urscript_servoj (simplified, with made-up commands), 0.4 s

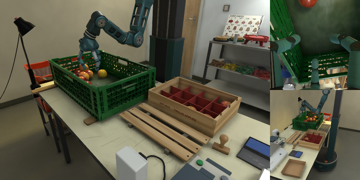R joints -2 13 112 -23 -96 -150, 466 -27 222, -7 1 -100, -80 60 6, 76, tips 0 -45 152, 40 23 152, -40 23 152. Torso joints 765. Base. Camera 893 797 532, -59 -67 -45, -75 67 0
servoj([-0.0400, 0.2315, 1.9494, -0.4100, -1.6708, -2.6217])
rq_move(124)
set_thumb([0.000, -0.045, 0.152])
set_index([0.040, 0.023, 0.152])
set_middle([-0.040, 0.023, 0.152])
set_torso([0.765])
set_base([0.000, 0.000, 0.0000])

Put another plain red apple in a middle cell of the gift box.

servoj([0.2134, 0.1864, 1.8251, -0.3711, -1.4195, -2.6160])
set_index([0.041, 0.023, 0.152])
set_middle([-0.040, 0.024, 0.152])
set_base([0.000, 0.000, 0.0004])
